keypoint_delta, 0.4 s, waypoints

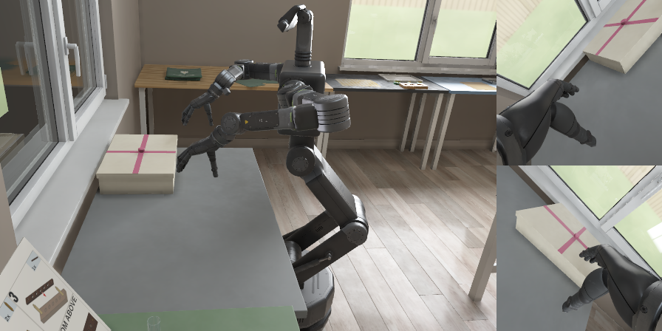R -188 610 1785, -8 100 -3, -94 -9 -32, 96, tips 15 -12 123, 22 106 124, 3 106 125, -13 107 122, -27 101 104. L -134 610 1299, -9 100 2, 98 9 -20, 96, tips 15 12 123, 21 -106 124, 4 -106 125, -13 -107 122, -28 -104 103. Base. Camera 812, 2 41 91, 100 -5 0

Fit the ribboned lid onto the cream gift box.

done
